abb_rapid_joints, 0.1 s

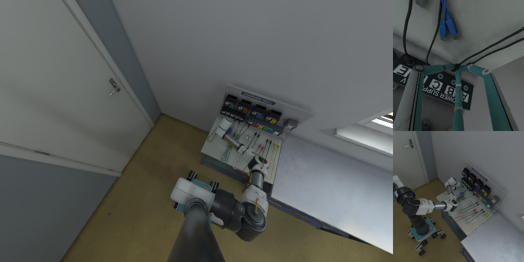R joints 54 14 -85 77 20 -66 -13, 729 21 809, 59 1 -81, 1 100 2, 4, tips 0 -17 197, 3 3 199, -4 2 200. Torso joints 430. Base. Camera 39 23 1932, 38 18 -91, 41 -91 0
MoveAbsJ [54.1,14.3,-84.8,77.3,20.3,-65.5,-12.8], vmax, fine, tool0;
g_MoveTo 3.9;
Set_thumb [0.0,-17.0,197.4];
Set_index [2.6,2.6,199.3];
Set_middle [-3.9,2.1,199.9];
Set_torso [429.6];
Set_base [0.0,0.0,0.0];

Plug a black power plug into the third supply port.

MoveAbsJ [53.2,22.0,-84.5,87.3,18.9,-62.8,-15.2], vmax, fine, tool0;
g_MoveTo 56.7;
Set_thumb [0.0,13.4,184.6];
Set_index [-39.1,-22.8,170.8];
Set_middle [40.0,-22.4,170.8];
Set_base [0.0,-0.1,0.0];
